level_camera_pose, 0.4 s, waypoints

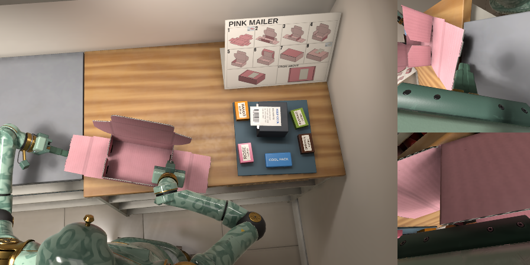R -98 1426 341, -1 76 65, -98 -13 14, 2. L -494 1416 381, 75 65 -11, -64 76 10, 0. Base. Camera 2306, 1 95 31, 100 -1 0
R475857335499576565402487514002 L376854345575565489436576510000 B500500500

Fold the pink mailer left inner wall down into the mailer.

R475857335499576565402487514000 L383856344575565489436576510000
